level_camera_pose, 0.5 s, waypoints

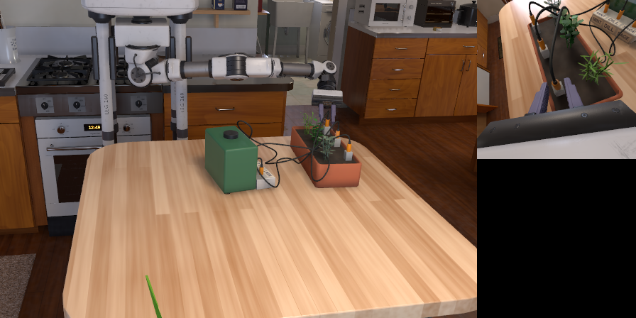R 354 611 1786, -4 64 -77, -100 -2 4, 31. Base. Camera 737, 2 40 92, 100 -4 0
R588653697496564423400498504031 B500500500

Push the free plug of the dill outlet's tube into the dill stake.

R586640707497564423400499503031
